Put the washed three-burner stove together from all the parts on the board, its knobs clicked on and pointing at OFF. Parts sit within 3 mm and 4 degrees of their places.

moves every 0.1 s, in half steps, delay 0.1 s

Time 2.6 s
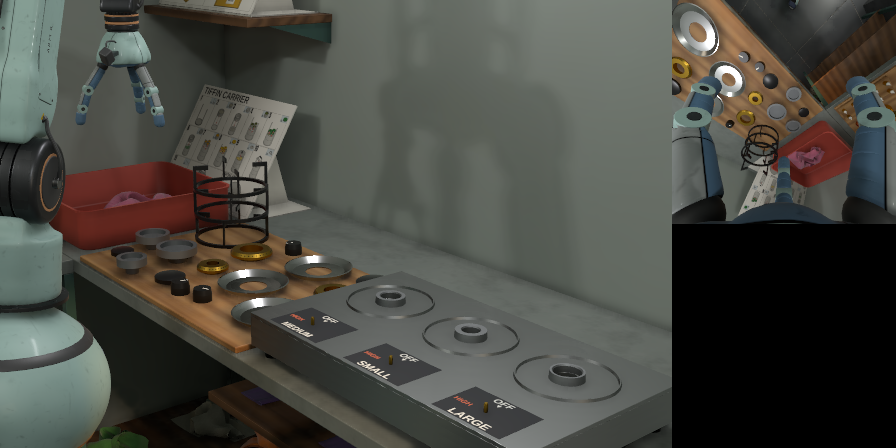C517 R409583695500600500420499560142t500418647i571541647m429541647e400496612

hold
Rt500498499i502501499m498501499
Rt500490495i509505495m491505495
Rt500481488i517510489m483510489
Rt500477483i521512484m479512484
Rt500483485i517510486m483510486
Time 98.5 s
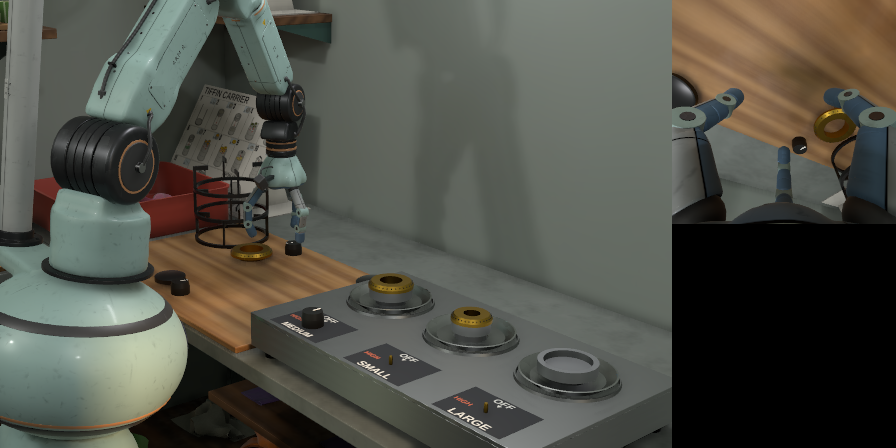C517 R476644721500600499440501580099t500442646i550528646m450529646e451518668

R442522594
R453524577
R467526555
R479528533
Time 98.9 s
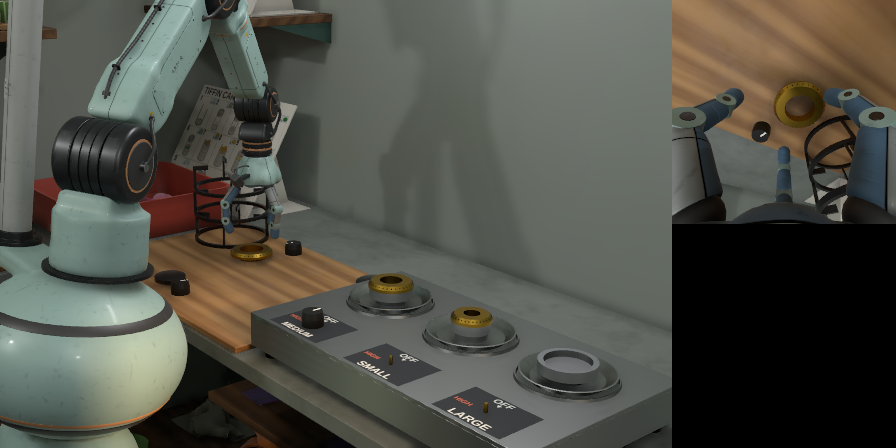C517 R463649741500600499440501580099t500442646i550529646m450529646e446527680

R491522516
R498514504
R500506500
hold
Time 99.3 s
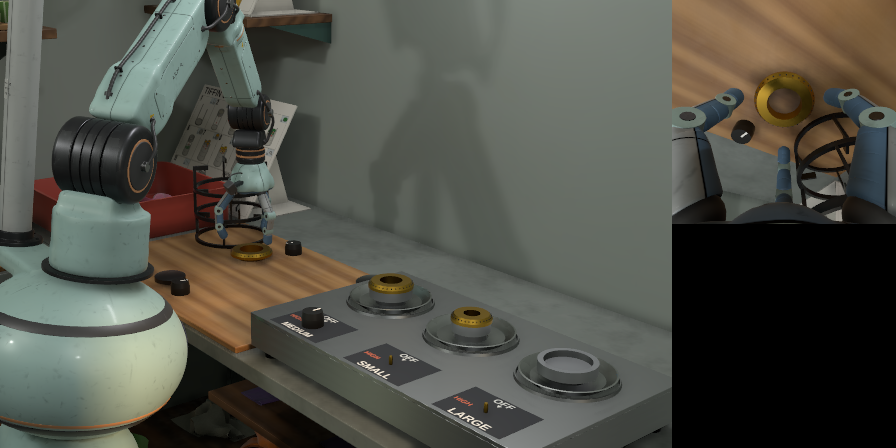C517 R460653746500600500440500580099t500442646i550529646m450529646e445532684

hold
R502500499
hold
hold
hold
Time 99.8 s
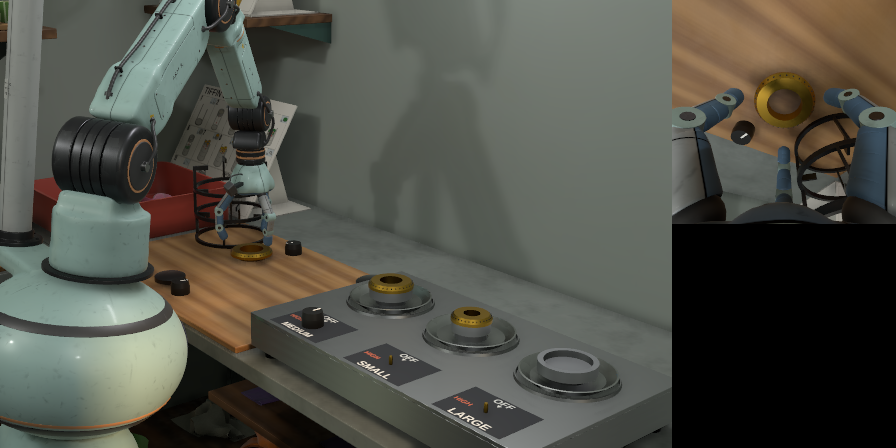C517 R460654746500600500440500580099t500442646i550528646m450529646e445532684

R499514498
R498528497
R499538498
R499538498t500502500i498499500m501499500
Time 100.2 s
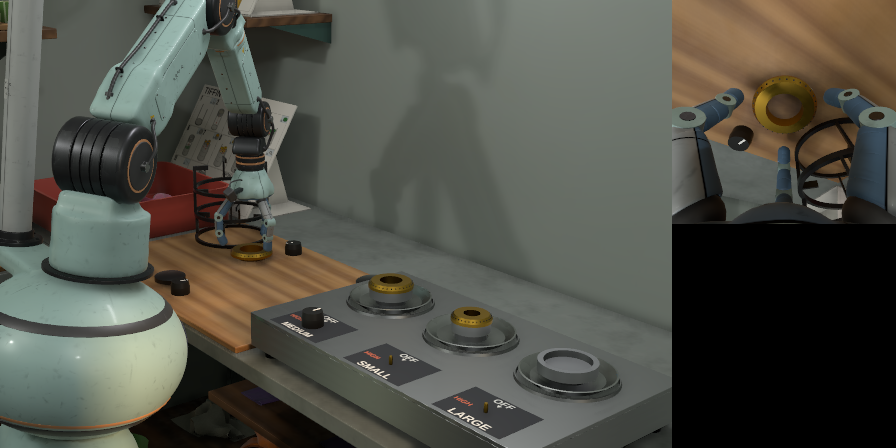C517 R460657746500600500440500580099t500442646i550529646m450529646e445533685

R500528500t500508500i490495500m509495500
R500518500t500506500i495498500m505497500
R500510500t500510500i495497500m509495500
Ri496497500m505497500
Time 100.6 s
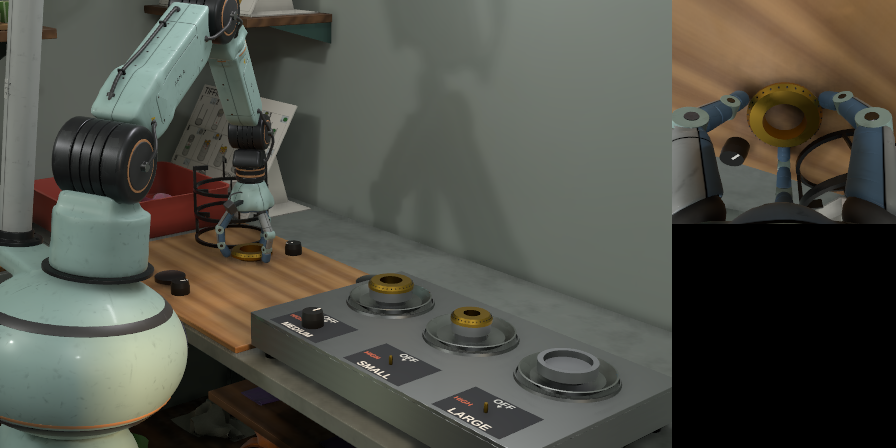C517 R460663746500600500440500580087t500448646i544526646m456526646e446537688

R500504500t500499500i499500500
Rt500504500i492495500m508495500
Rt500515498i480489497m519489497
Rt500525495i470483492m530483492
R499502498t500525495i469482491m531482491
R499496498
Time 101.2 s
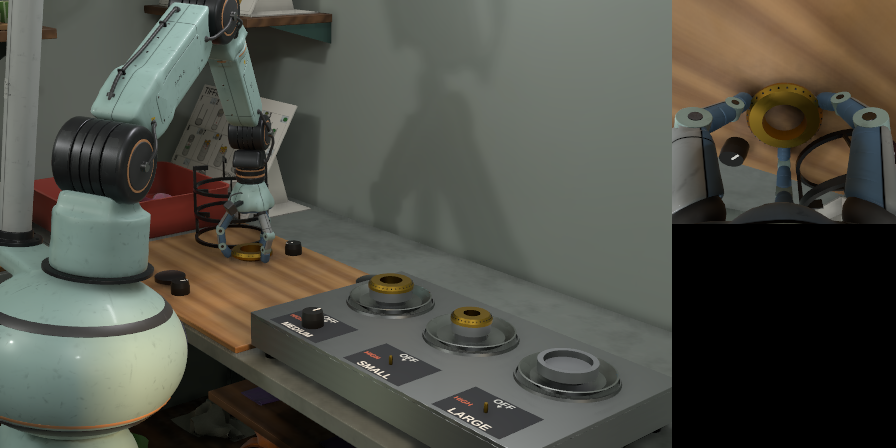C517 R460663746500600501440499580081t500452646i542525646m458525646e446537688

R499488498
R504468495
R510452486
R524442465
